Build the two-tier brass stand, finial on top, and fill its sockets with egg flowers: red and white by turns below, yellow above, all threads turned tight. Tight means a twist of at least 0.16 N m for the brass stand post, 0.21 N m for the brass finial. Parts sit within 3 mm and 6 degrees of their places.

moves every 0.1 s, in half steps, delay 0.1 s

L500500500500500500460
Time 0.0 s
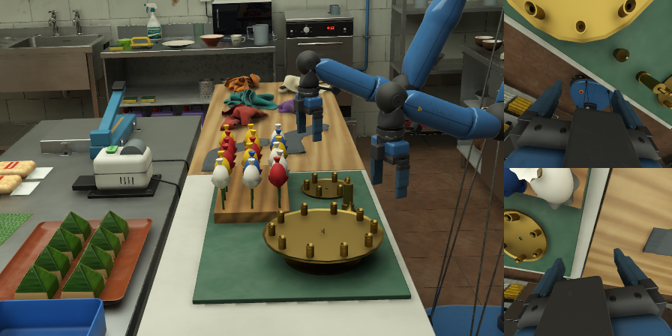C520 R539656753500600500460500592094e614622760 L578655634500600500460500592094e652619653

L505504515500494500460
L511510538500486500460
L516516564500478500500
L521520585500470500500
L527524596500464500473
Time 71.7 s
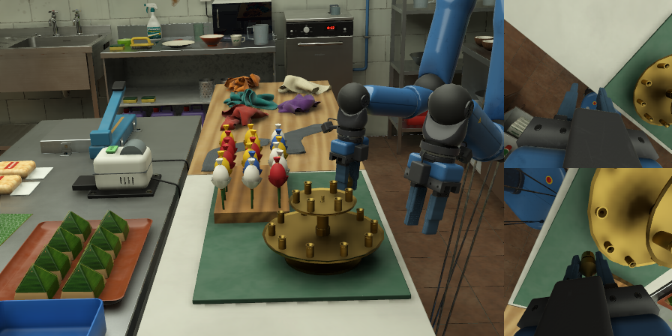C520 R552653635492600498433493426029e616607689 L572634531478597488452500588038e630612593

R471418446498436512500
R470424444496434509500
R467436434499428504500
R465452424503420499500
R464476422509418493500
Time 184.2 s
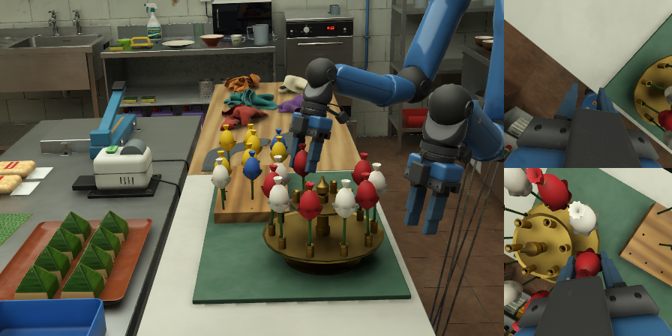C520 R524639627477594476437505578046e602601685 L572634531478597488452500588038e630612593

hold
R500502500
R500500500
hold
R500500500500500500510
R500500500500500500508
hold
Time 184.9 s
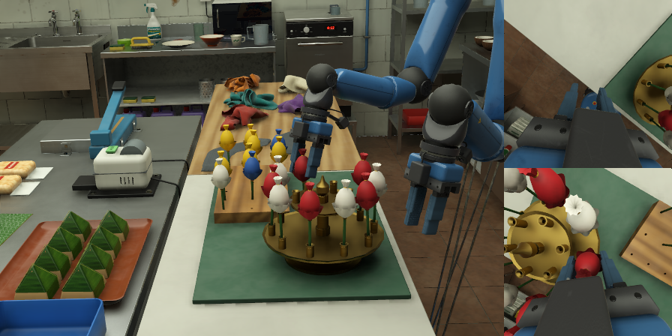C520 R524641627477594476437505578046e603601685 L572634531478597488452500588038e630612593

hold
hold
hold
R500496500
R500476500
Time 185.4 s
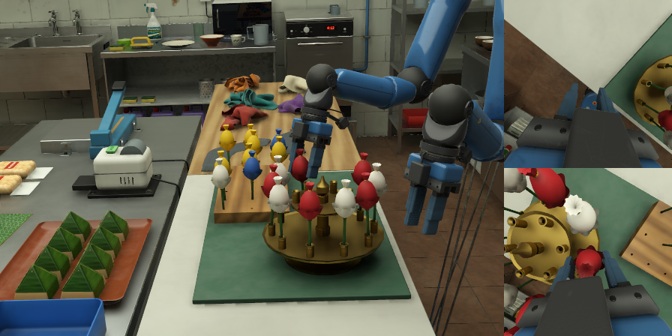C520 R524641627477594476437505578054e603602685 L572634531478597488452500588038e630612593

R500450500
R497424501499502502500
R492412505499504504500
R475420516499508504500
R455444528498516506500
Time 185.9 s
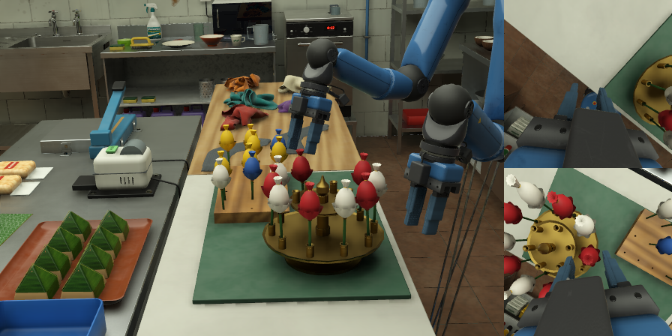C520 R523624628474593475439504579054e600600683 L572634531478597488452500588038e630612593

R434480539496524509500
R419512548496530509500
R414532551496532509500
R416538551498530512500
R416540551499532513500
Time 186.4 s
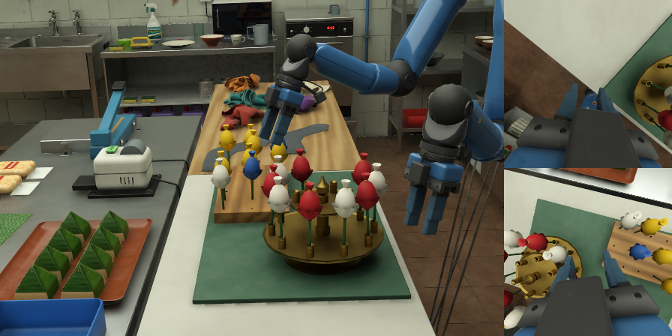C520 R503623640462590481460503592054e593596685 L572634531478597488452500588038e630612593

R416540551499534515500
R416538551499534515500
R418536552499532515500
R426530547499528513500
R437528540500524511500
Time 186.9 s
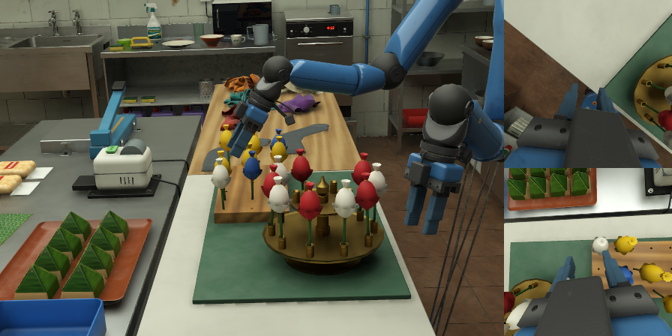C520 R480634654447585494489501599054e586592687 L572634531478597488452500588038e630612593

R458520527499518508500
R475512516500512504500
R489504506501506503500
hold
hold
